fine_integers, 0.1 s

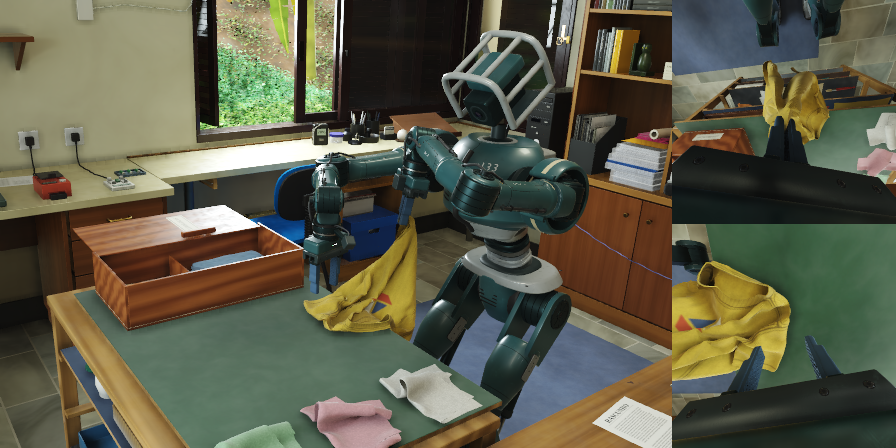R 540 -41 118, 1 -1 -100, 97 23 1, 57. L 289 -58 232, 17 -6 -98, 35 94 0, 3. Base. Camera 1385 1148 764, -56 -76 -32, -81 58 3
53986,-4076,11797,19326,24543,14,5741,28855,-5777,23192,5236,29193,-396,269,0,0,0

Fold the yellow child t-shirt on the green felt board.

54094,-3394,10997,20199,23885,124,6041,28868,-5755,23203,5231,29198,-365,0,11,4,2
